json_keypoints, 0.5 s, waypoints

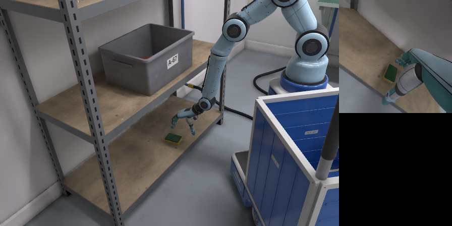R 531 515 244, 5 7 -100, 59 81 8, 114, tips 18 -11 147, 25 123 149, 4 124 149, -15 123 145, -33 122 123. Camera -887 739 1344, 82 -9 -56, -14 -99 -5
{"arm": {"points": [525.3, 506.9, 363.5, 491.5, 461.0, 238.3, 570.3, 569.0, 249.4], "thumb": [18.3, -11.3, 147.4], "index": [25.3, 122.8, 148.8], "middle": [4.4, 123.6, 149.5], "ring": [-14.9, 123.1, 145.2], "little": [-32.9, 122.1, 122.9]}}

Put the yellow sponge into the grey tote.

{"arm": {"points": [569.9, 545.9, 293.8, 537.3, 497.8, 169.3, 612.4, 608.2, 179.0], "thumb": [17.9, -10.9, 147.5], "index": [25.4, 122.9, 148.8], "middle": [4.5, 122.8, 149.0], "ring": [-14.9, 123.0, 145.1], "little": [-32.8, 122.2, 122.9]}}
